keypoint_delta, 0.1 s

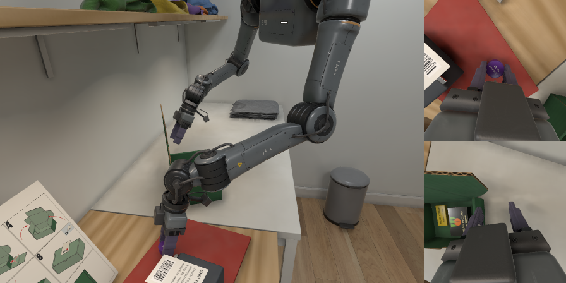R -171 462 1029, -45 86 -24, -35 8 94, 58. L -135 539 513, -25 97 -8, -31 0 95, 38. Base. Camera 582, -1 42 91, 100 3 0

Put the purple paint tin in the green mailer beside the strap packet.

R500500500 L502443504502500495499500504 B500500500
